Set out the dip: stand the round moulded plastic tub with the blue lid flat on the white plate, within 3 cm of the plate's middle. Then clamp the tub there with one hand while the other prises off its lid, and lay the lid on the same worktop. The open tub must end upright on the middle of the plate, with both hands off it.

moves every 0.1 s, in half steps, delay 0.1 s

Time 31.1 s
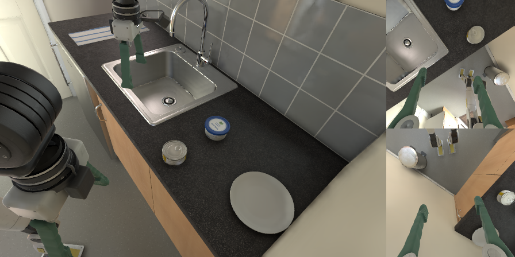C547 R460604285500600500512500599124e416498228 L462598392500600500488500401124e404501433

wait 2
L502500501
L502498504
L502498507498498499500
L502498510
L501498514497498497500e485500509
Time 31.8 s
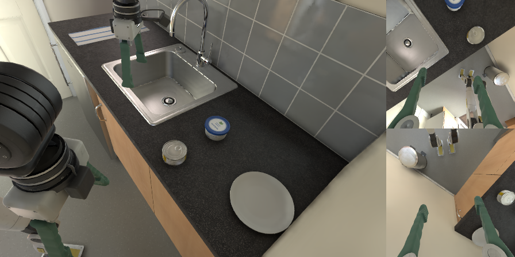C547 R460604285500600500512500599124e416498228 L463598393501600499489499401124e403502434

L503496515498498496500e482498509
L505494517498498496500e483500512
L505494522497498495500e481502513
L507496523497498495500e477502515
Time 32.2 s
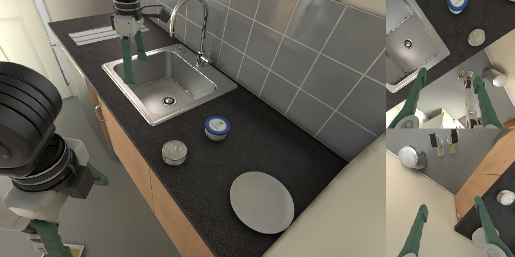C547 R460603285500600500512500599124e416498228 L464597396503600497490498401124e399502436

L504496527495498496500e477504515
L504494527494498495500e475506518
L506494528495496493500e474506520
L506496531495496493500e474508520
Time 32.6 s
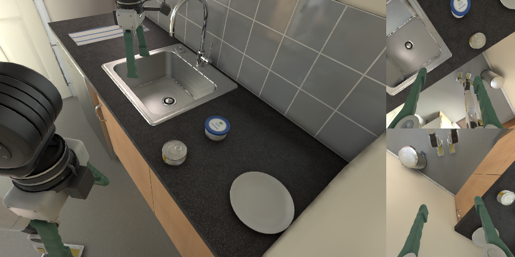C547 R460603285500600500512500599124e416498228 L465596402507599493492494401124e393503440

L505498532495498493500e470510522
L505498535494498492500e468512523
L505498535494496492500e465512523
L505500535492496491500e465516523
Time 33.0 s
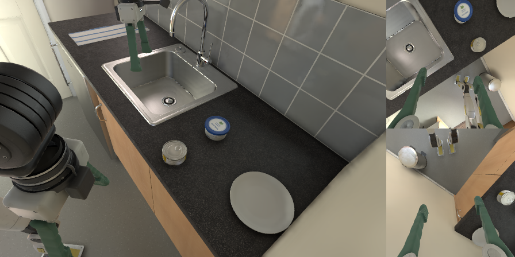C547 R460603285500600500512500599124e416498228 L466595409513599489493490401124e387506445

L503504534492498491500e466520526
L503504534492498491500e466522526
L505506535492498491500e467524525
L505508535490498490500e467528525
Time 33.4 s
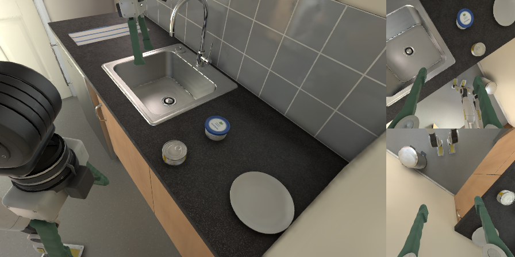C547 R460603285500600500512500599124e416498228 L467596416520596483494483402124e380511451

L505510532490498490500e467530525
L504514529490500490500e470534524
L506516528490500490500e473538524
L508518525489500488500e474538523
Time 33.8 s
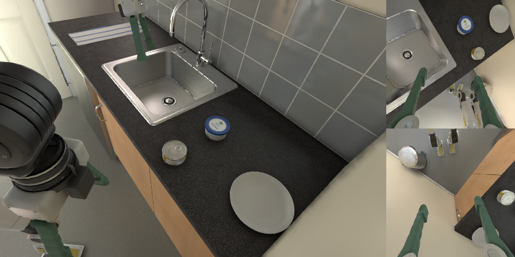C547 R460604285500600500512500599124e416498228 L468599423527593475493476403124e373518456

L509522520489502488500
L510524516489502488500
L510526513489502488500
L512526510489504488500
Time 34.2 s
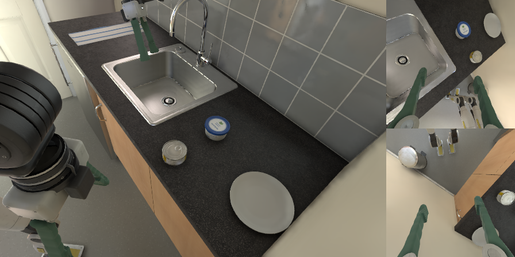C547 R460604285500600500512500599124e416498228 L470603427534588467490468406124e368528461

L516528505492504488500
L518532500492504488500e494546513
L521532494489504488500e499556514
L523532490489504488500e503556513
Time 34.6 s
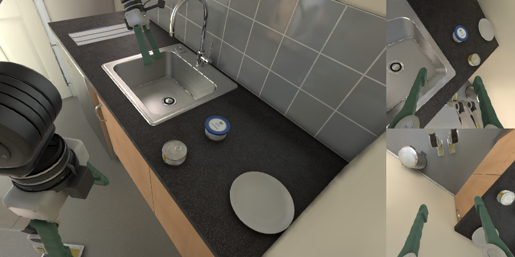C547 R460604285500600500512500599124e416499228 L474610428541582459483462409124e367539464

L524532489492504488500e505550509
L525534485493506489500e509546508
L529532480492504491500e516546505
L532532477492504491500e516546505
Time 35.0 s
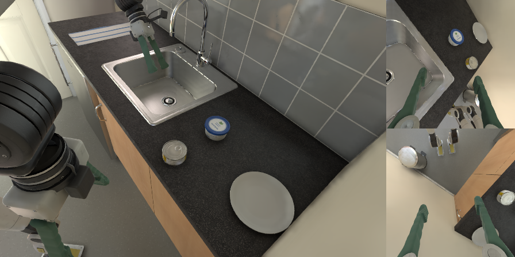C547 R460604285500600500512500599124e416498228 L479617425545575452477458412124e369549466

L533532475492504491500e522544502
L534532474494504492500e526540500
L535528469494504492500e528534500
L535530467495504493500
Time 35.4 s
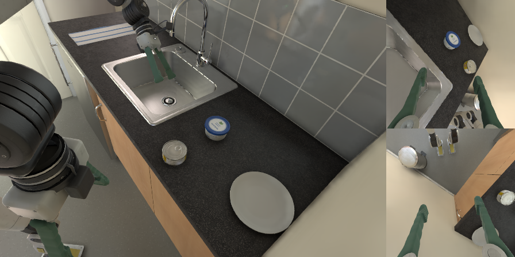C547 R460604285500600500512500599124e416499228 L486624419548569446471454416124e375558466

L536524465496504492500
L537524463498504493500
L537522463498504493500e536524493
L539518462501506493500e538514492
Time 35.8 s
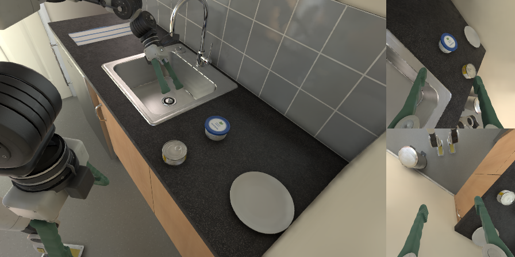C547 R460603285500600500512500599124e416498228 L494629411549565442466454418124e382565464

L537514463501506493500e539508490
L541512459502508491500e544510487
L541510459505508491500e547506487
L536512465505506494500e540502486
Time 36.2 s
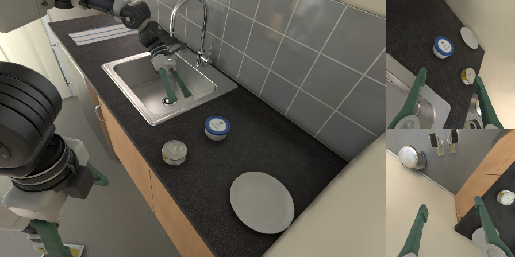C547 R460603285500600500512500599124e416498228 L503632403550563440459456420124e391566462

L536506468505506494500e535498485
L534502471506506492500e540494486
L533502472506506492500e533492485
L531498474508506491500e534488487
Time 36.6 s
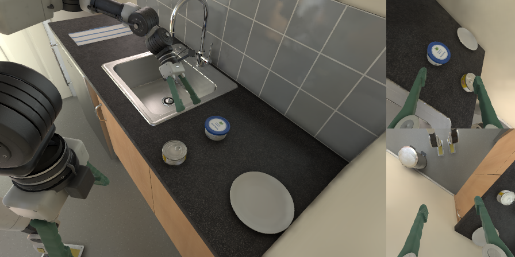C547 R460604285500600500512500599124e416498228 L510633396550563440453462420124e399565458

L532498477509506492500e535486485
L531494481509506492500e533486485
L531490484509506492500e528480484
L529492487509506492500e528480484
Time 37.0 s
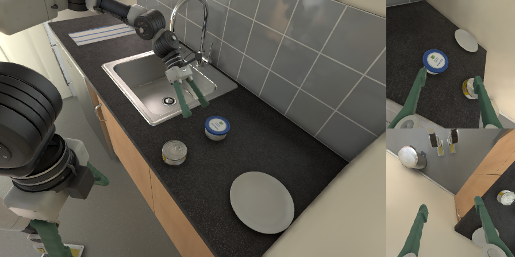C547 R460603285500600500512500599124e416498228 L517632391551563442447470421124e406562455

L529492490511504493500e525480485
L528490491511504493500e524484486
L526488493511504493500e521482486
L525486497509502492500e517476488
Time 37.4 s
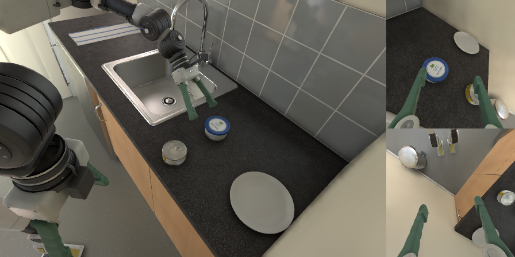C547 R460604285500600500512500599124e416499228 L523630389552565445442479421124e412558452

L523484498509502492500e514474489
L520484501509502495500e514480489
L520486501509502495500e514480489
L520488504508502494500e513478490
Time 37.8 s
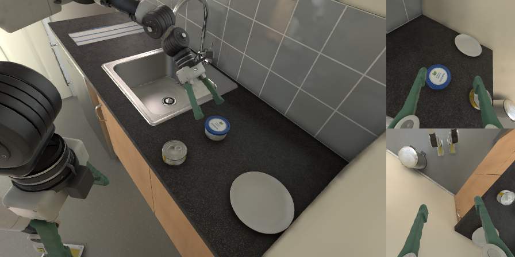C547 R460603285500600500512500599124e416498228 L528627389554566448440487421124e415553449

L517488504508502494500e509484492
L515486504507502495500e509484495
L513488506507502495500e508482494
L512488504507502495500
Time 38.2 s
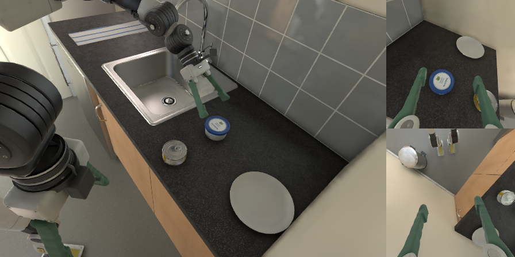C547 R460604285500600500512500599124e416498228 L531624390556566451438494421124e417549447

L510490503505500497500
L510492503504500498500
L507492503504500498500
L505496504e503490497
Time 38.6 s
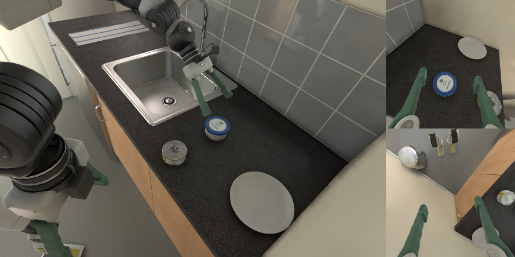C547 R460604285500600500512500599124e416498228 L534622391558567453438499422124e418548446

L502498501501500498500e501488498
Le501496496
L501500498
hold
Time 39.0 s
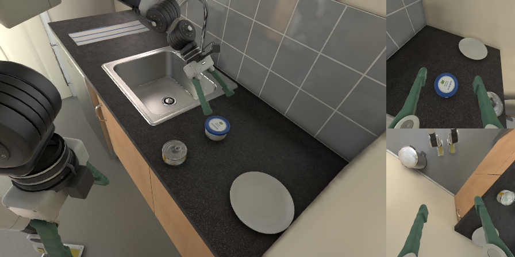C547 R460603285500600500512500599124e416498228 L534622391558567454438500422124e418546446

hold
hold
hold
R516508505506514502500
R534518509513530503500
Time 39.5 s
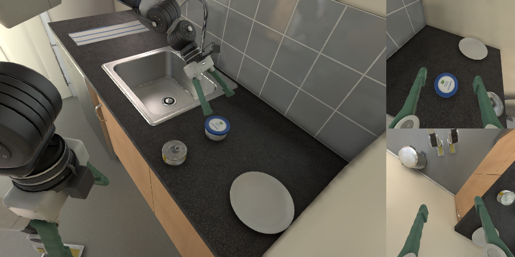C547 R460604285500600500513500599124e418499227 L534622391558567454438500422124e418546446

R541524510515536504500
R541522510515536504500
R538522513516536503500
R538522513516536503500
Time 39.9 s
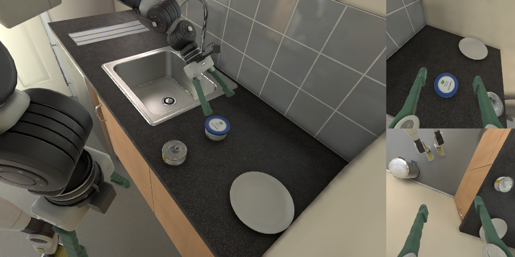C547 R469608287498599511538490592124e424508222 L535622391558567454438500422124e418546446

R538522513516534503500
R541522513516534503500
R541522513516536503500
R541522513516536503500
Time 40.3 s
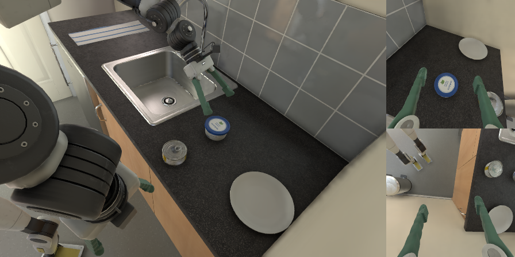C547 R477613290500597523561482577124e428517217 L534622391558567454438500422124e418546446

R541522516516536503500
R543522514516534503500
R545522514516534503500
R544522515516536503500
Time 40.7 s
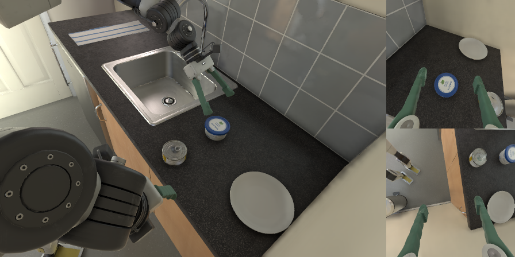C547 R486618293505594533580476556124e432526214 L534622391558567454438500422124e418546446

R544524515516536503500
R545522514516536503500
R545522514515534504500
R547522515516534503500
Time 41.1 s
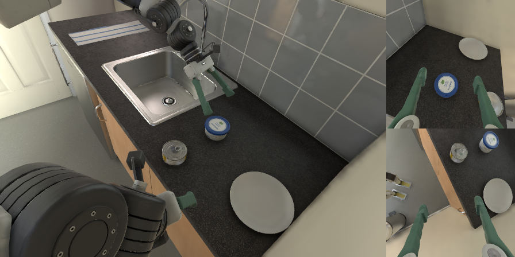C547 R496623296513590541592474529124e435536212 L534622391558567454438500422124e418546446

R547524515516536503500
R545524514516536503500
R547522515514536501500
R547522515513536503500
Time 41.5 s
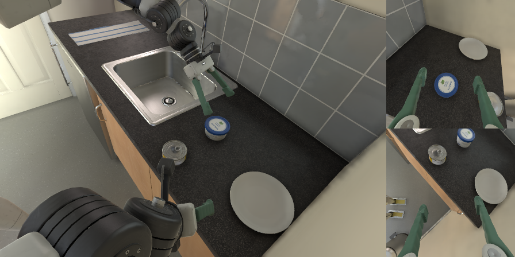C547 R506628299522586547597475501124e437545212 L534622391558567454438500422124e418546446

R549522516516534503500
R550524515516536503500
R548524513516536503500 L500500500
R547524515516536503500
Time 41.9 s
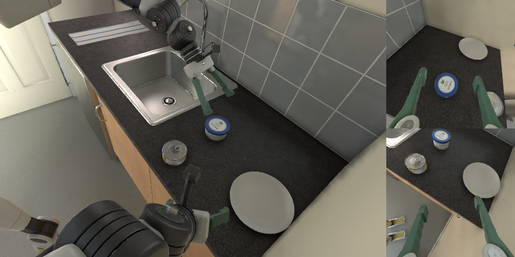C547 R517633302532581549594479473124e438554215 L534622391558567454438500422124e418546446

R548524513514536501500
R550524515514536501500
R549524516516534503500
R550526515515534504500
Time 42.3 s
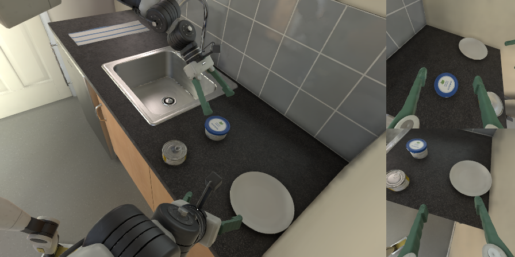C547 R527638306543577548584486447124e439563221 L534622391558567454438500422124e418546446

R550524515513536503500
R550524515514536501500
R548524513514536501500
R545524514514534501500
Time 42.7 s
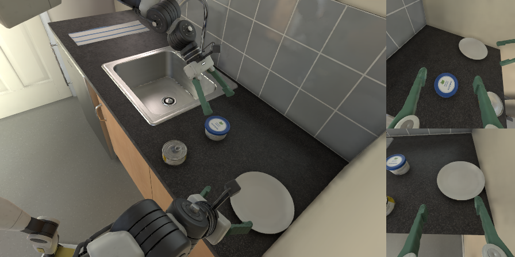C547 R538644309553573544567495426124e438571232 L534622391558567454438500422124e418546446

R528514510509522502500
R510504503503508500500
hold
R498500499
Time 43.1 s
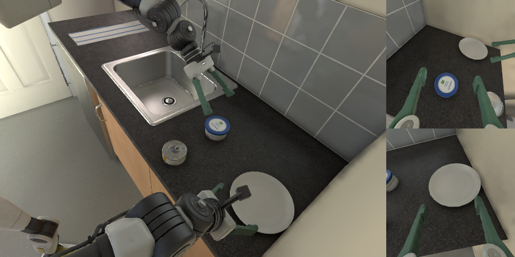C547 R543646310558571540557500418124e437573238 L534622391558567454438500422124e418546446

hold
R500500500
R500498500e502500494 L500498500e499504502
Re506504489 Le497508503
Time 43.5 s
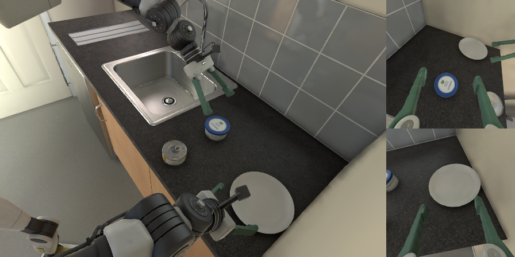C547 R543646310558571540557500418124e437573237 L534622391558567454438500422124e418547446

Re509508486 L500498500e497512503
Re510508485 Le496514505
R502496501e510508485 Le496518505
Re510512485 Le496520505
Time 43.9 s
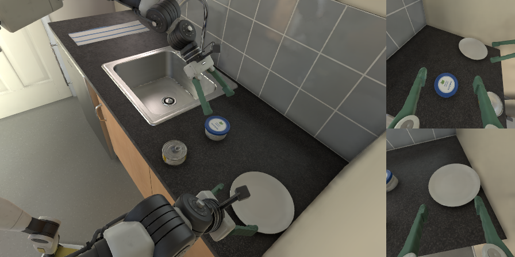C547 R543646310558571540557500418124e439575234 L534621391558567454438500422124e417550447

Re510514485 Le496522505
Re509514486 Le496524505
Re509516486 Le497526503
Re509516486 Le497528503
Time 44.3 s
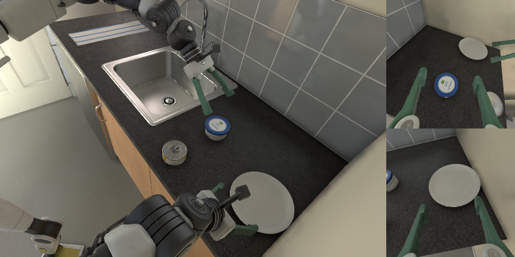C547 R543646310558571540557500418124e441579231 L534621391558567454438500422124e417555448

Re507518488 Le497530503
Re508516491 Le497528503
Re508516491 Le499526502
Re508518491 Le499528502
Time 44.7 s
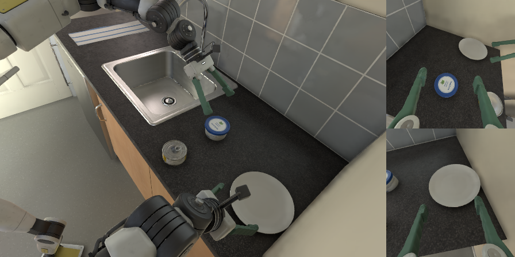C547 R543646310558571540557500418124e443583229 L534621391558567454438500422124e416562448

Re506518492 Le500528500
R499500502e505518494 Le500526500
Re505516494 Le500524500
Re504514495 Le501522498
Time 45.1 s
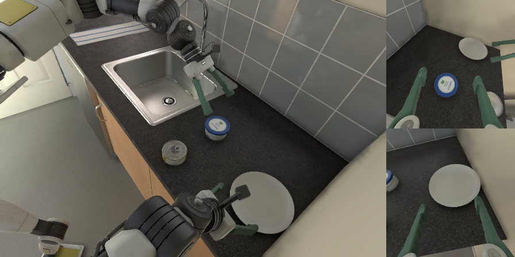C547 R543646310558571540557500418124e444586227 L534621391558567454438500422124e416567449

Re505514497 L500502500e501522498
R501500498e505512497 Le501518498
Re504512498 Le501516498
R500500500 L501500498
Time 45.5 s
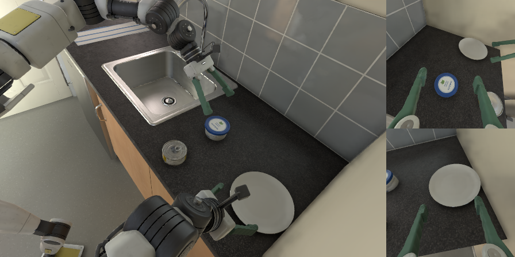C547 R543646310558571540557500418124e445589227 L534621391558567454438500422124e416571448

Re503508500 Le503512500
R502502501
hold
hold
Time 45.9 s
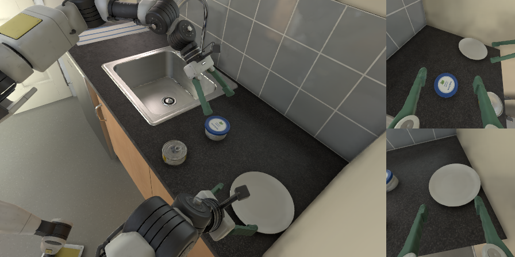C547 R543646310558571540557500418124e445590227 L534621391558567454438500422124e416573448

hold
L509536495e511522499
L519570492e523546498
L518590494e520554501
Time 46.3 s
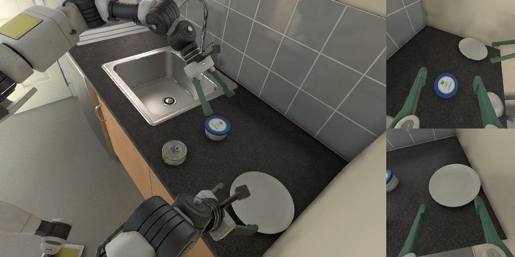C547 R543646310558571540557500418124e446591227 L535626390558567454438500422124e419577448

L511586499
L503572500
L498556499
L498548499
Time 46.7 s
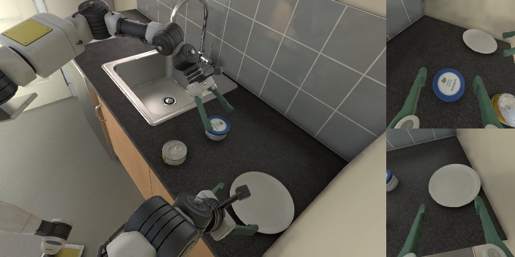C547 R543646310558571540557500418124e446591227 L538643390558567454438500422124e420585449

L500542500
R500502500 L500524500
L500508500
L500500500
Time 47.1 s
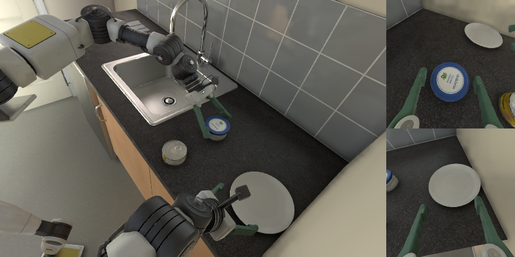C547 R543646310558571540557500418124e446591227 L538650389558567454438500422124e420587449

L500500500500500500469
hold
hold
hold
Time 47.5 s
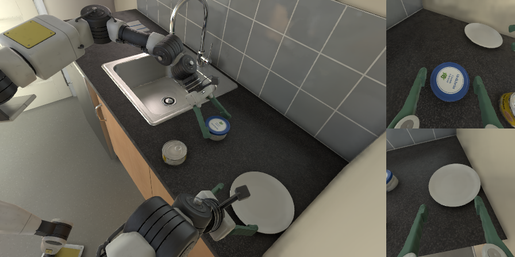C547 R543646310558571540557500418124e446591226 L538650389558567454438500422120e421587449

hold
hold
L500498500
L501482498
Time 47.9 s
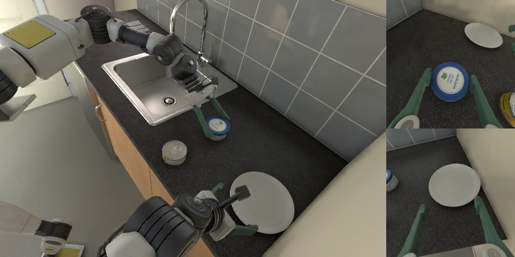C547 R543646310558571540557500418124e446591226 L538650389558567454438500422099e420587449

L504464495500500500492
L507452485
L508452478e511472486
L507468482
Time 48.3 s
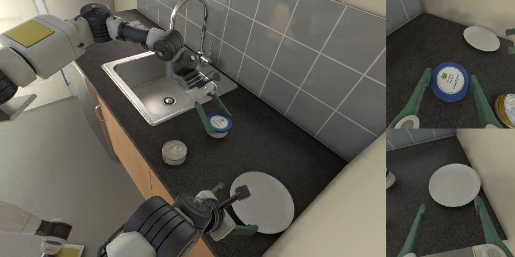C547 R543646310558571540557500418124e446591227 L539643388558567454438500422099e422584447

L502488494
hold
hold
hold
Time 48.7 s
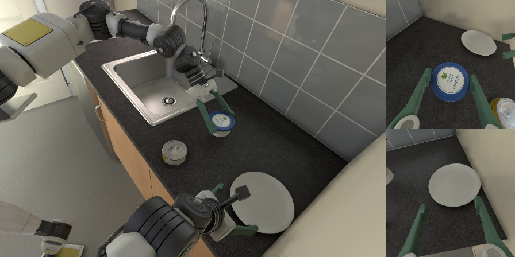C547 R543646310558571540557500418124e446591226 L539640386558567454438500422099e422583447

hold
L513492464
L531486430500498500500
L540486409
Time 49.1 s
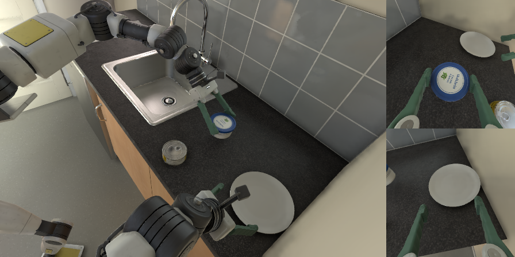C547 R543646310558571540557500418124e446591227 L542639379558567454438500422099e427581443

L539488408
L538492409500498500500e554480440
L539492411501496498500
L539492408
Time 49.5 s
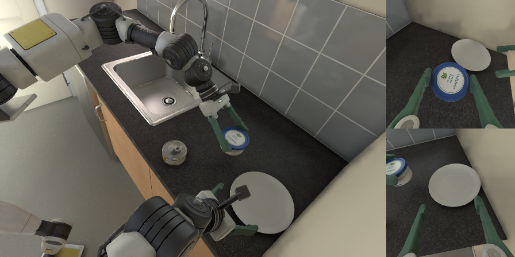C547 R543646310558571540557500418124e446591227 L551637359559567455439500421099e439578430

L540494406500498500500
L539498408500498500500
L539500411498496499500e543494424
L539504411
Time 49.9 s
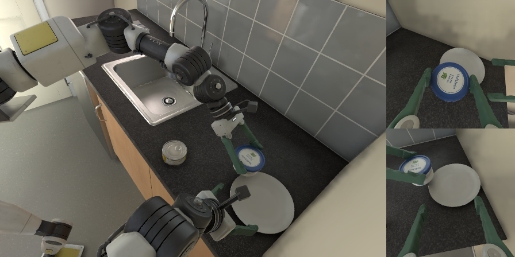C547 R543646310558571540557500418124e446591227 L559637339559567456441500419099e449577414

L536506411501498498500
L533516418
L529526433
L518532458
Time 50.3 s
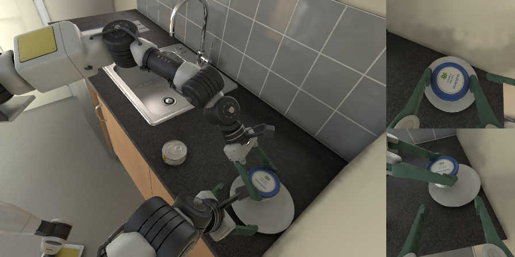C547 R543646310558571540557500418124e446591227 L567640322560568457441500419099e457580396

L508536481
L503532497
L500526500
L500512500
